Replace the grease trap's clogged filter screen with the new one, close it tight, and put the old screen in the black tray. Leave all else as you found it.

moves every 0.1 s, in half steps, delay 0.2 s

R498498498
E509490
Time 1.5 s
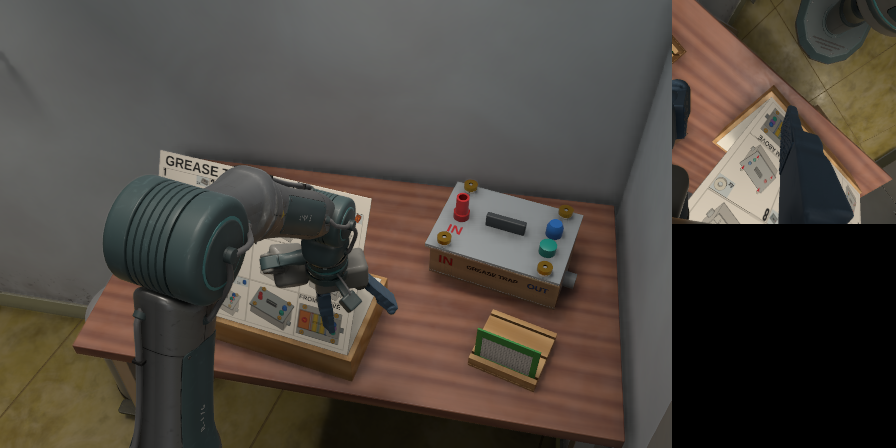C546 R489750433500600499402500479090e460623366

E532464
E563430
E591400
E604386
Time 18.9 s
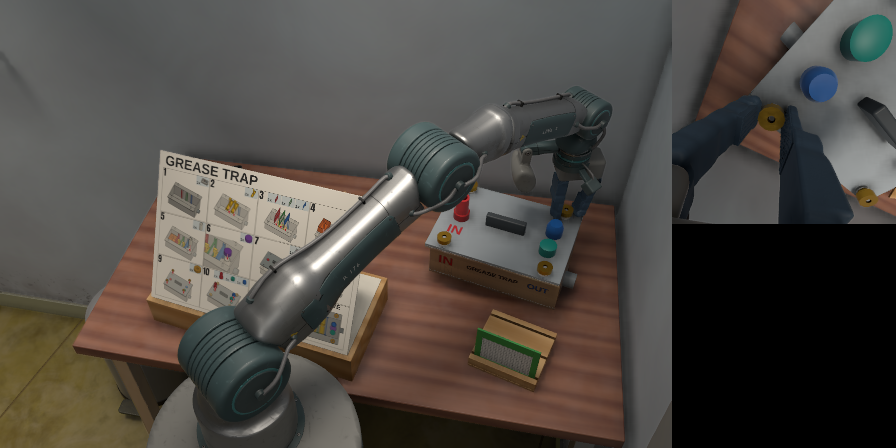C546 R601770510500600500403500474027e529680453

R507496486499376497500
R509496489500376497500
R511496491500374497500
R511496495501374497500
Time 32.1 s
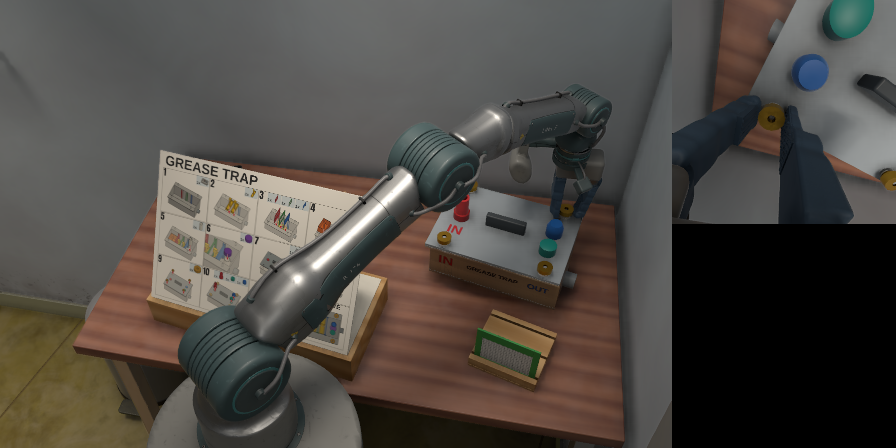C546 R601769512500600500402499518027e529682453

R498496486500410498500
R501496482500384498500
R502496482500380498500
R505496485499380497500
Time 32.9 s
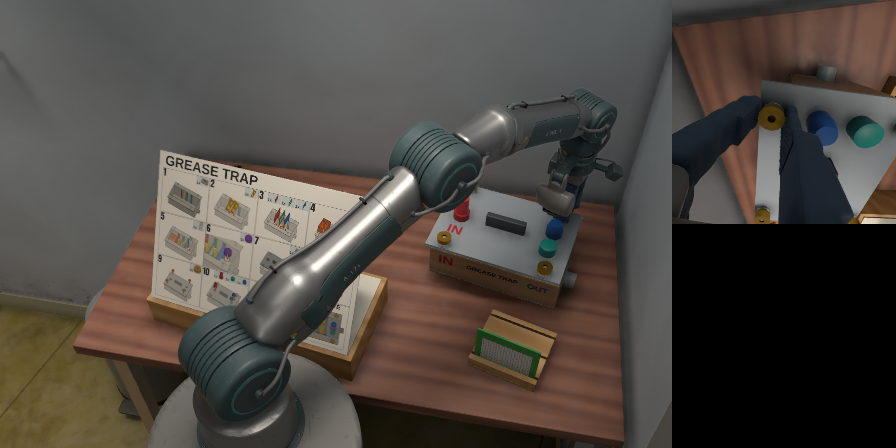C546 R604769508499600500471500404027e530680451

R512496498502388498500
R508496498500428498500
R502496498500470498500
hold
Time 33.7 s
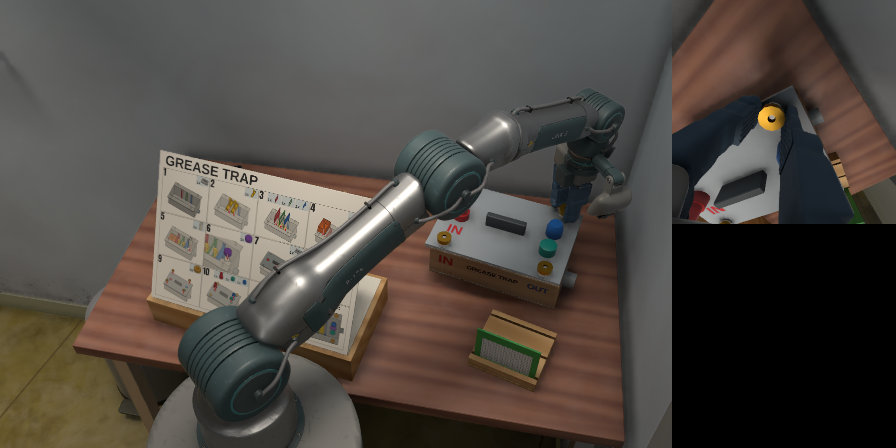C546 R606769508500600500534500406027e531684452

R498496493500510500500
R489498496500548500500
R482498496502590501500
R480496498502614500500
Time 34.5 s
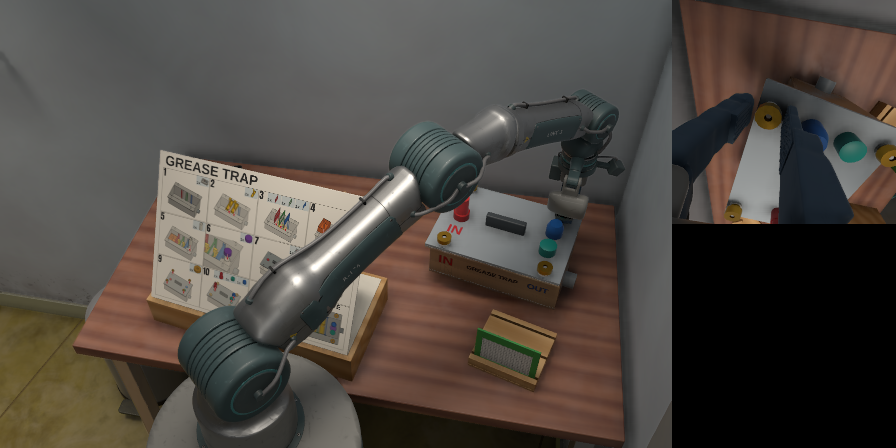C546 R602769508500600500437500423035e529679451

R489496511501620501500
R494496513502618501500
R498496512502610501488
R501496508500572500500
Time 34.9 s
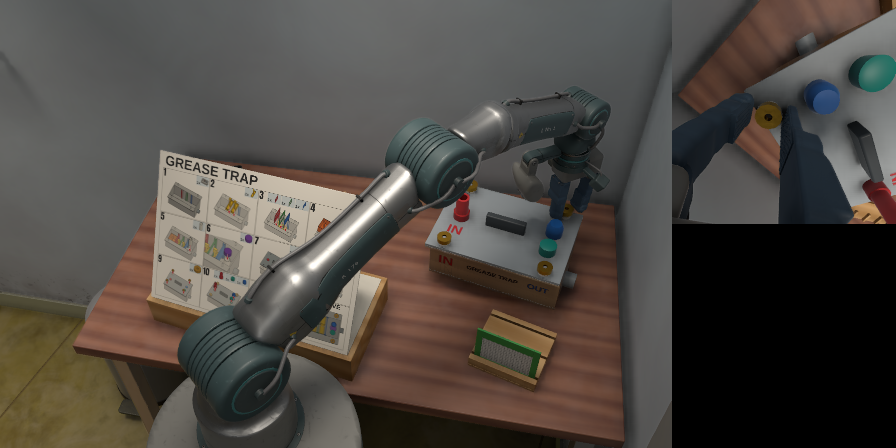C546 R601769511500600500401500485035e528679453

R502498500500530502500
hold
R501496496500494500500
R499496492500458498500
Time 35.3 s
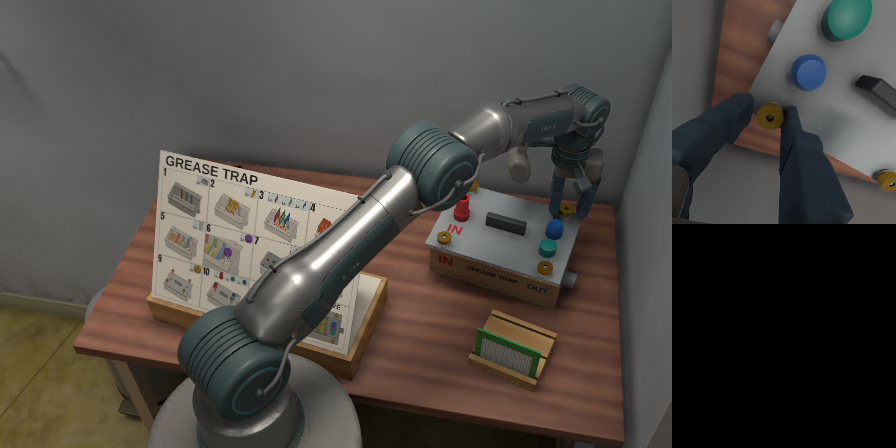C546 R601769512499600500401499517035e529682453

R498496488500418498500
R499496484502394500500
R502496484500390498500
R504496487501392498500
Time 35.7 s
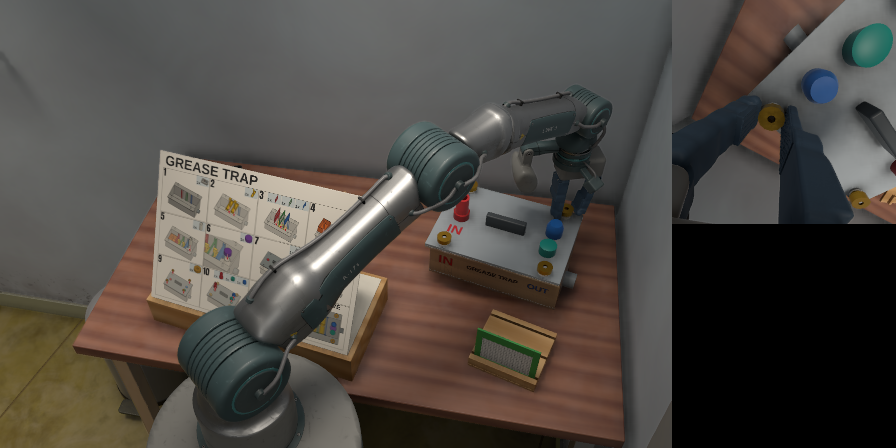C546 R601769510499600500404500471027e529680453

R507496488499392497500
R509496489500392497500
R509496492500390497500
R510496494499390498500
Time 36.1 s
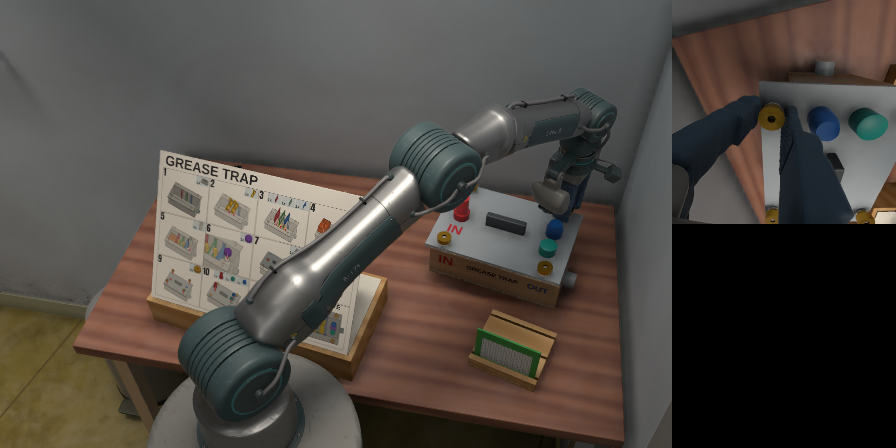C546 R603769508499600500459500409027e530680451

R509496497499398498500
R506492497502434498500
hold
R498492498500496500500
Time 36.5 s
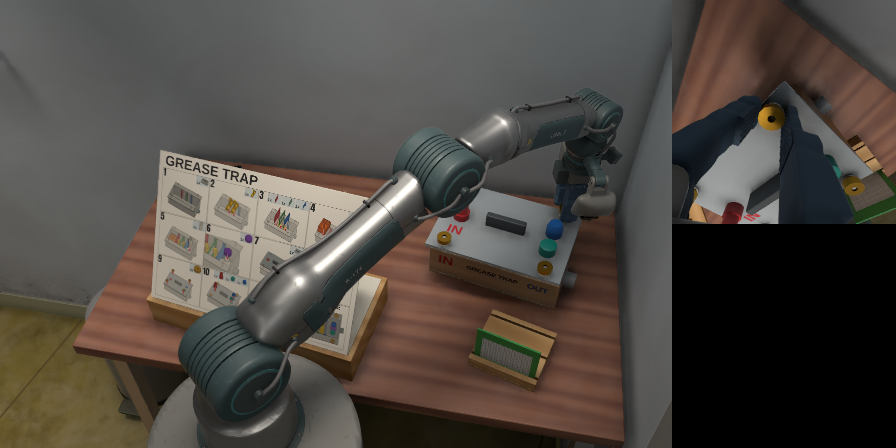C546 R605769508500600500515500401027e531683451

hold
hold
hold
R497482495502506498500
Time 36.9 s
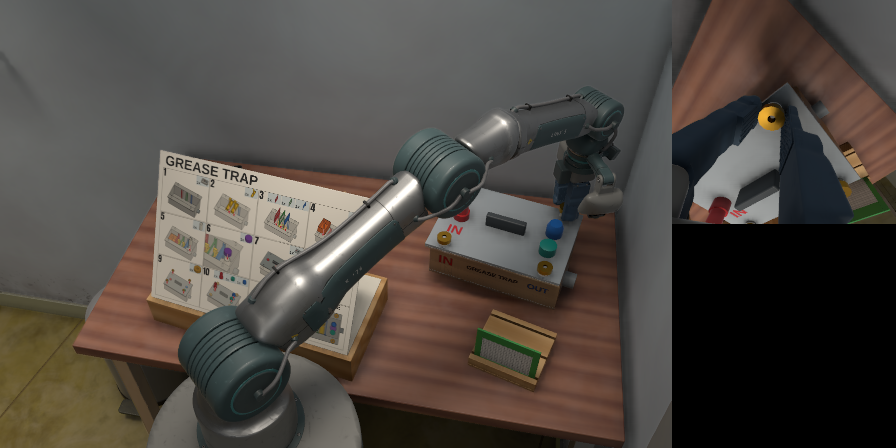C546 R605768508500600500516500401027e531683452

R497468495502516498500
R491458493500542500500
R484460486500568502500
R467468475500584502500
R449476461500586500500
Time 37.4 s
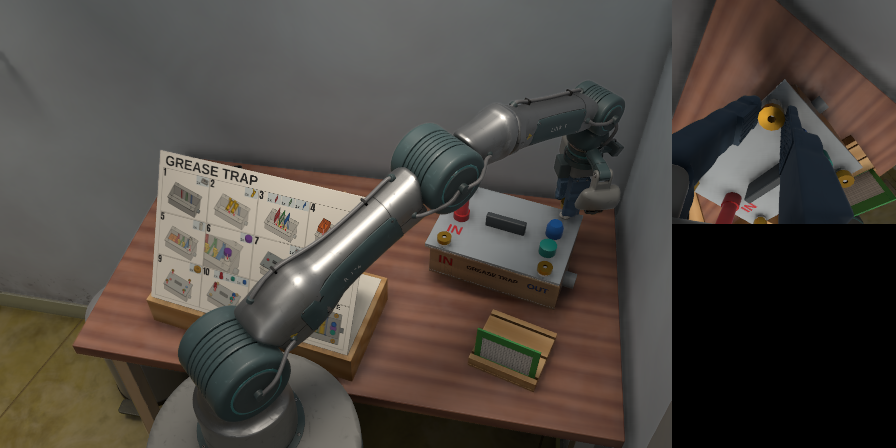C546 R605763507500600500497500400027e529678450

R425490446500586500500
R409500433501584502500
R402508427499584503500
R402512426500586503500
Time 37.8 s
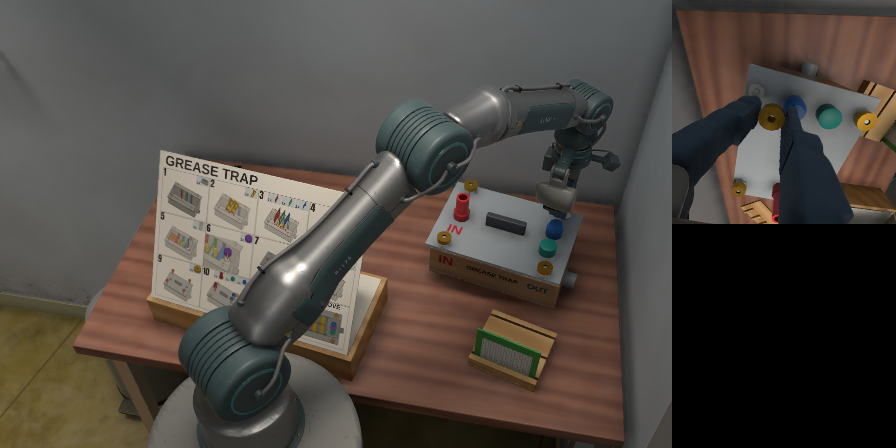C546 R593760499501600501440501420027e520658443

R401518428499586502500
R401520429499586502500
R402522428498588504500
R405526428499588504500
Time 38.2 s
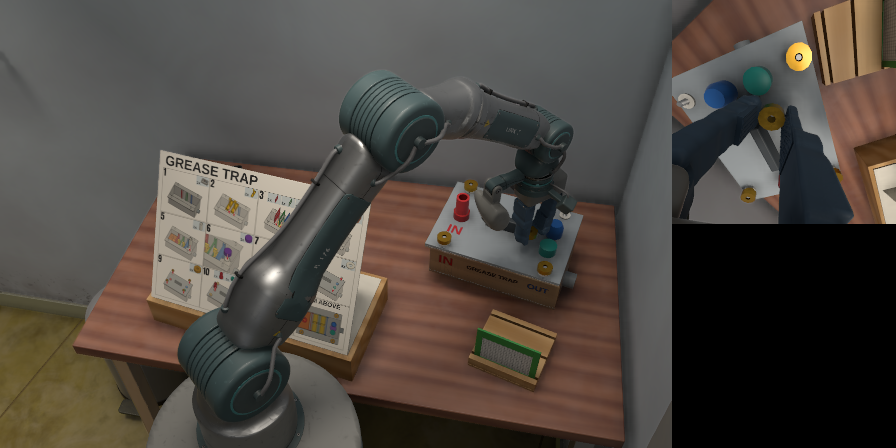C546 R574763485501600501405501467027e509643435

R404530428500586502500
R404532432500586502500
R408538434500586502500
R417548439501588502500
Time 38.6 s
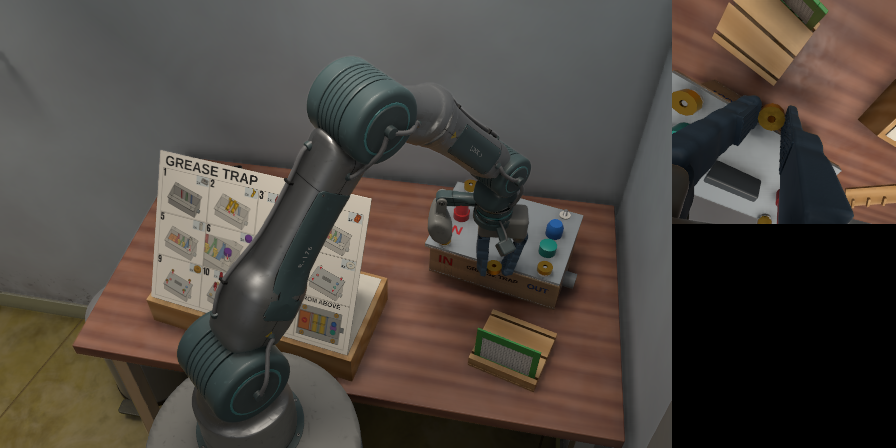C546 R555769471500600500404500528027e500635429

R436570451499588503500
R454588465498588501500
R472596480500582500500
R485588490500570500500
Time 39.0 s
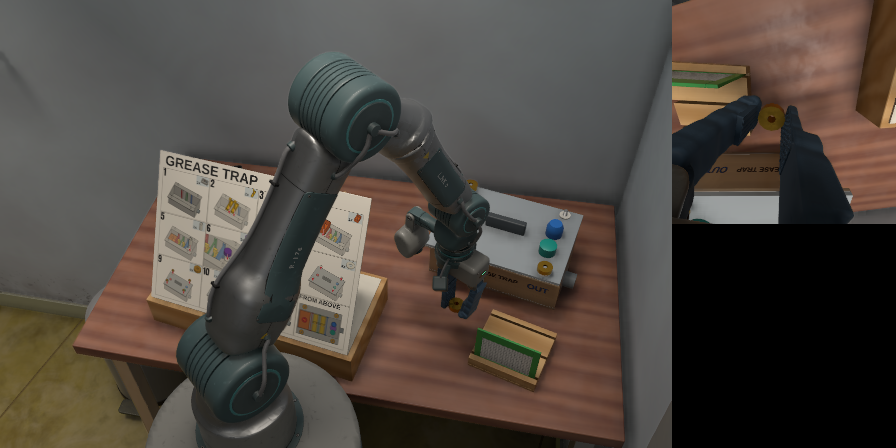C546 R539784459499600500444500583027e502636431

R494566495502548501500
R498544495501528498500
R499528498501512498500
R498520498
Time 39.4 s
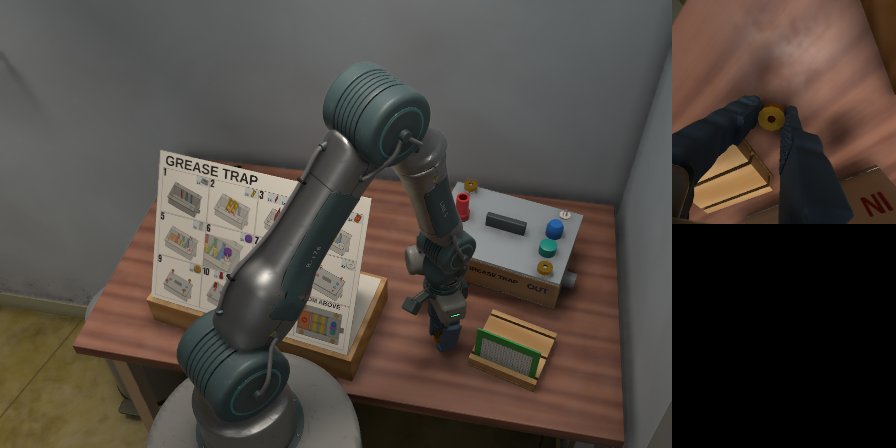C546 R537798458499600500478500597027e510645437

R500512498
hold
hold
R500504498500500500511
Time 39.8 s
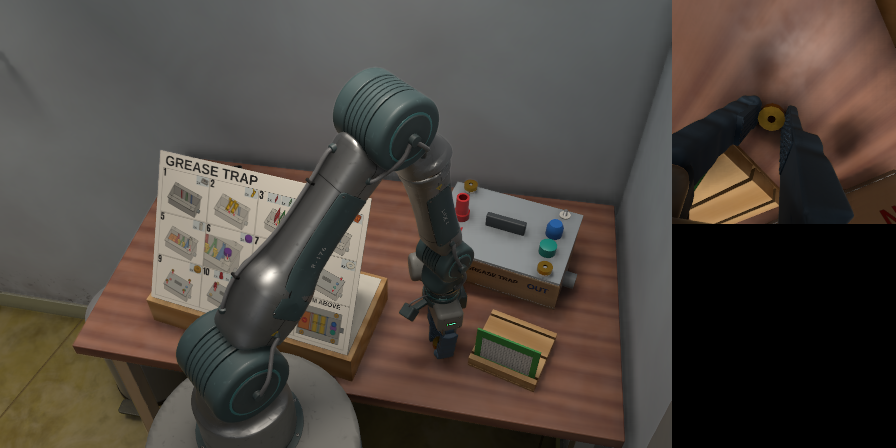C546 R537801458500600500479500598027e512646438

R500500498
R500494502
R499484506500502498500
R497468504500510500500
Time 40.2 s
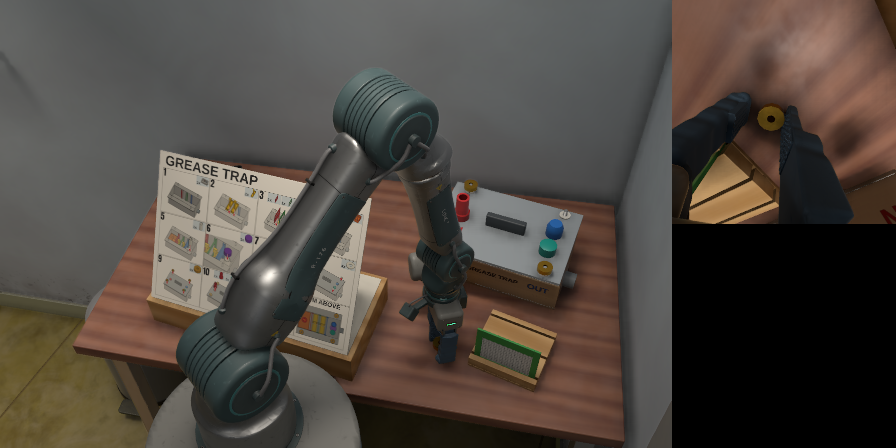C546 R537800459500600500480500598038e511646438

R496454499500522500500
R506446499500546500500
R516444500500570500500
R540442507500586500500
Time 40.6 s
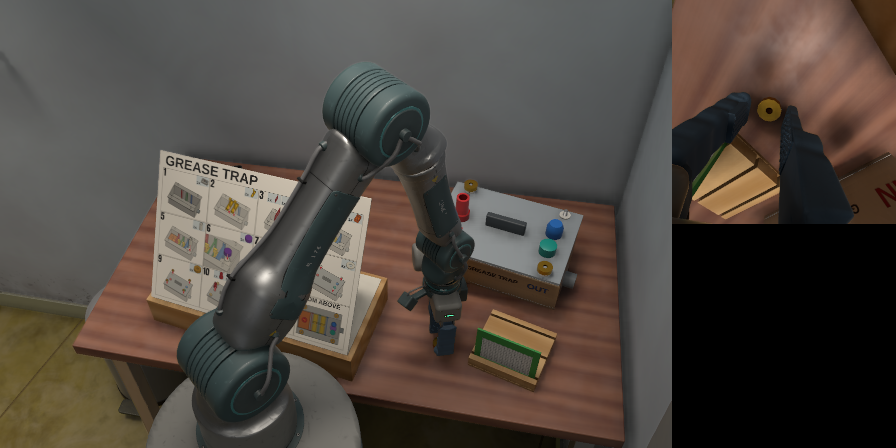C546 R538791459500600500503500600038e507641435

R560442512502588500500
R581442516500588500500
R593442518500590500500
R598440520500590500500
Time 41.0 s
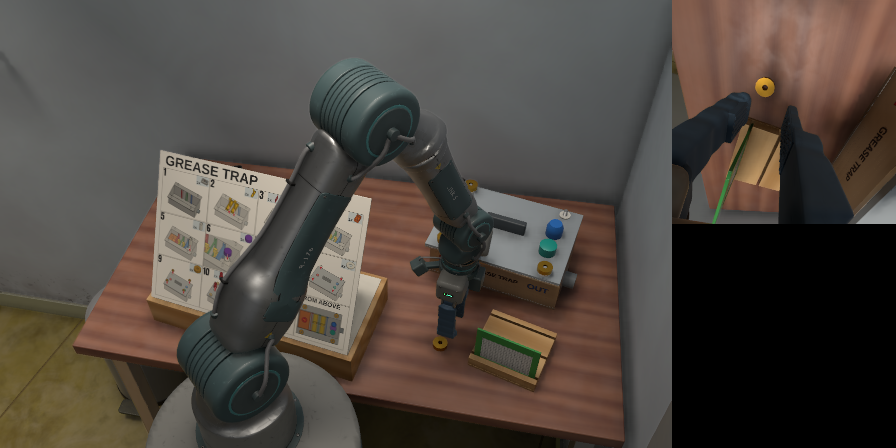C546 R551780462500600500560500580038e505638430

R599440521500590500500
R599440521501590498500
R597442519501590498500
R595442519501588498500
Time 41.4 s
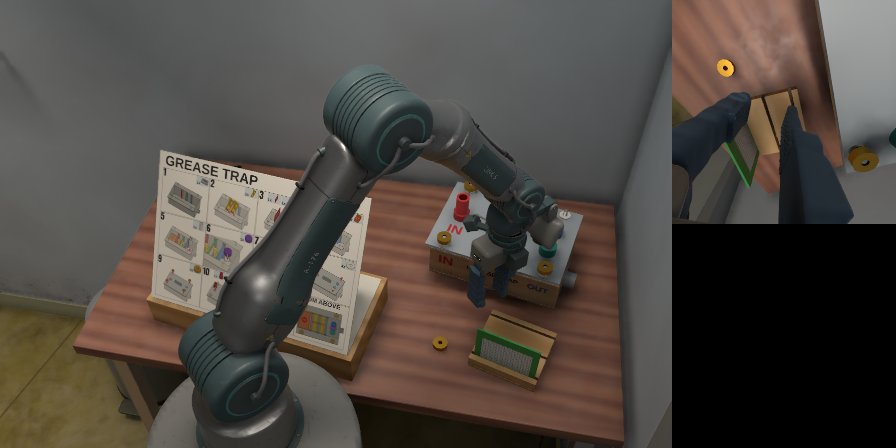C546 R571769467500600500596500528038e510640429

R590448518500588500500
R569462513500590500500
R545480507500588500500
R522492504501578498500
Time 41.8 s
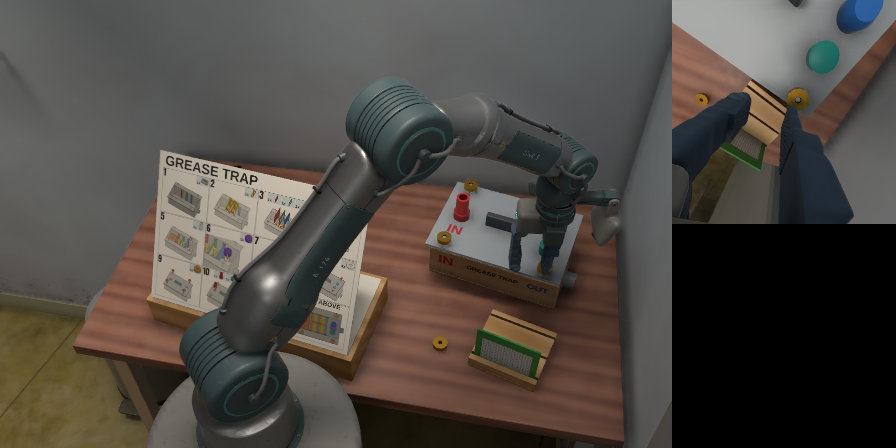C546 R587760470499600500597501474038e516646430

R509500500501562497500
R502500499499536498500
R500500497500514500500
hold
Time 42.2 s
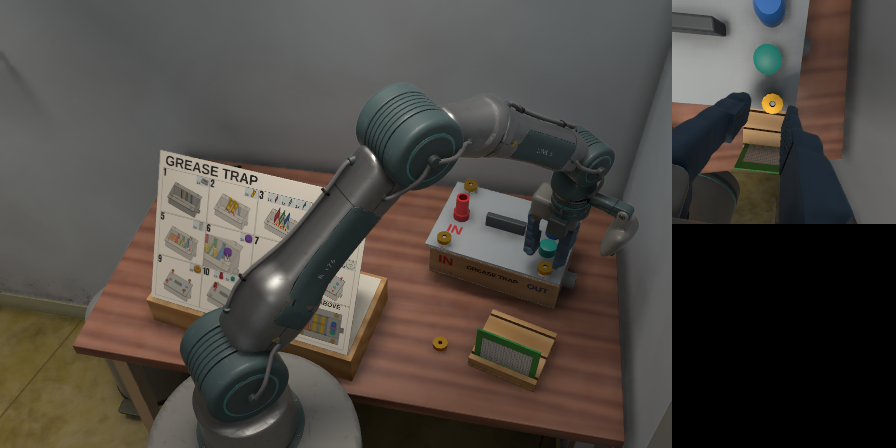C546 R590760471500600500576500435038e518647430

hold
hold
R499518498500498500497
R497538500500496500500
R497548500
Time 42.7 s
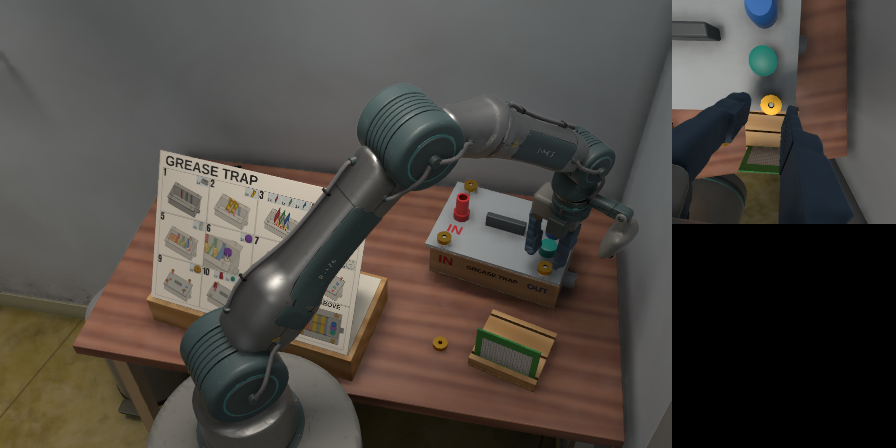C546 R590760471500600500575500434038e519648430

R499538498
R497520497
R497506497
hold
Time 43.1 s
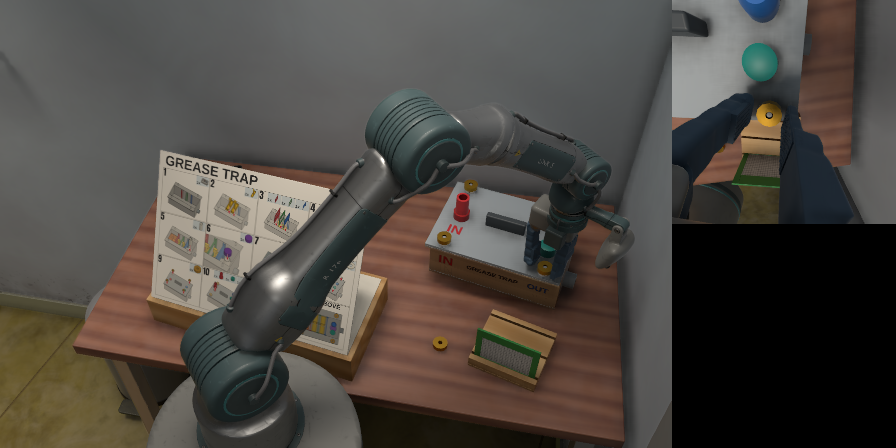C546 R590769471499600500577500436035e521651432

hold
R497496500500500500488
R494496502
hold
R499496498500492497500
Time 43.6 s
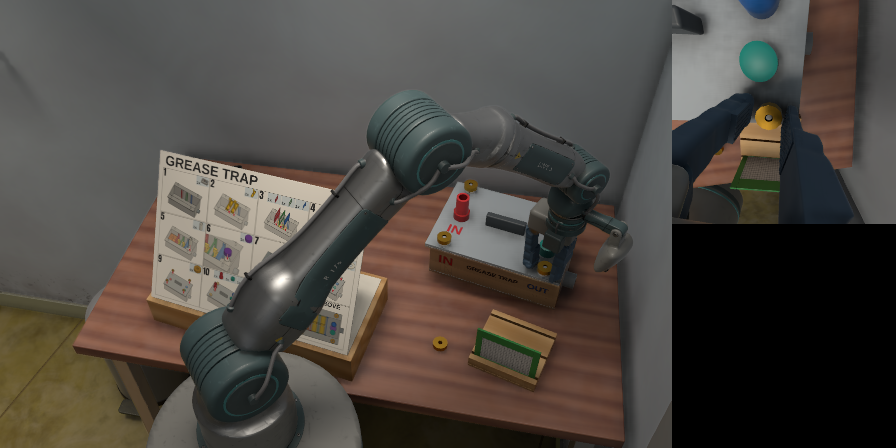C546 R590770472499600500577500436027e521651432

R501496502502454499500
R504496507500412500500
R502496511500386500500
R501496513500382500500
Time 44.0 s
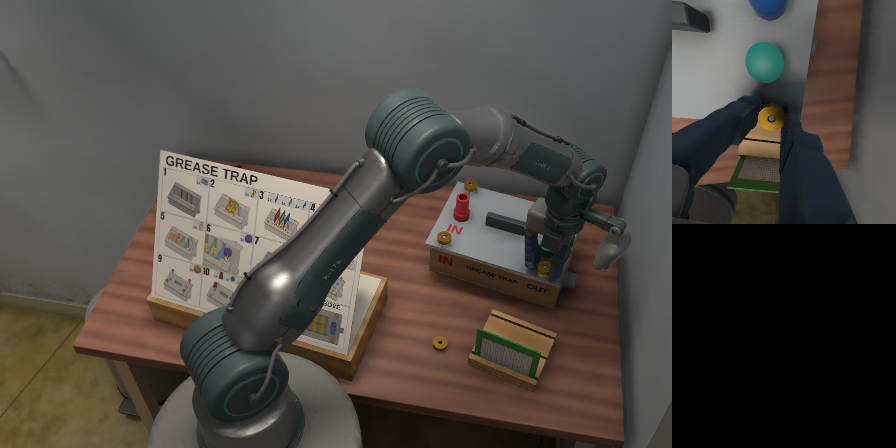C546 R590770473500600500592500461027e521652433

R496496513502382500500
R494496512502382500500
R492496510500382498500
R489496510501382498500
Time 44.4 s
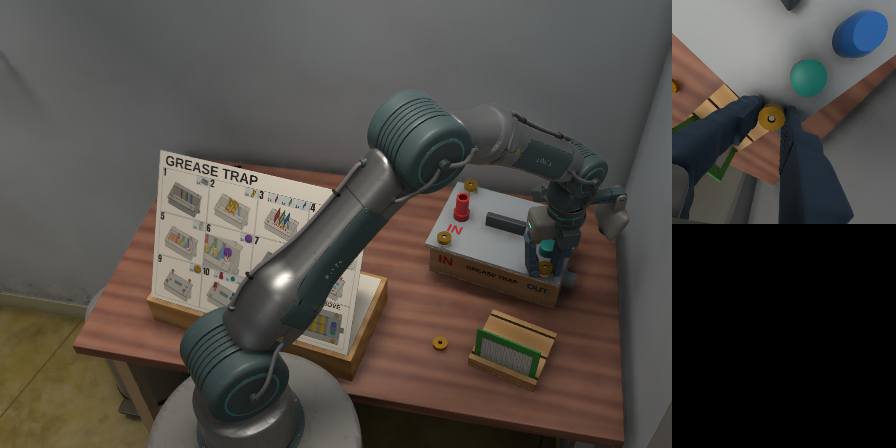C546 R590770475500600500595500532027e521653434

R487496508500382500500
R486496505501382501500
R483496503500382500500
R483496499500382500500
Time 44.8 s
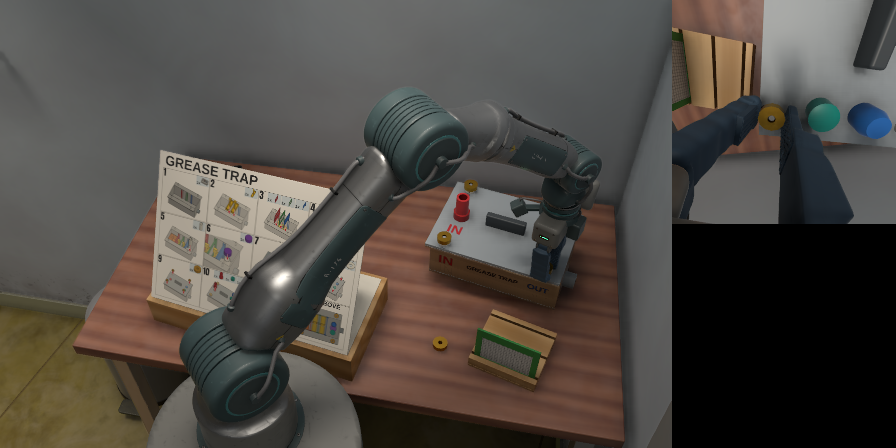C546 R589770477501600500540500592027e520652435

R483496496500382500500
R485496492498382502500
R485496489497382501500
R486496488498382499500
